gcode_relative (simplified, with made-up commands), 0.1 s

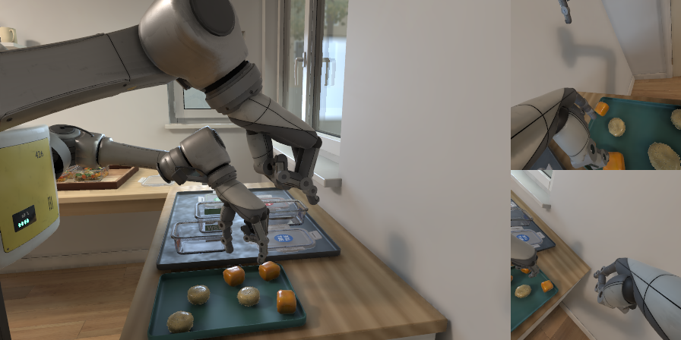R 644 -357 267, 0 0 -100, 95 30 0, 0, tips 27 85 103, 31 114 134, 5 43 70, -11 40 63. L 610 -150 95, -1 1 -100, -82 58 1, 40, tips 12 -12 134, 16 -90 135, 7 -47 80, -11 -43 71. Base. Camera 578 -747 402, 9 97 -22, 100 -9 0

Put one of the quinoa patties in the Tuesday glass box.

T2 G91 G1 X1.7 Y-10.0 Z-3.7 A0.0 B0.0 C-0.6 S40.2
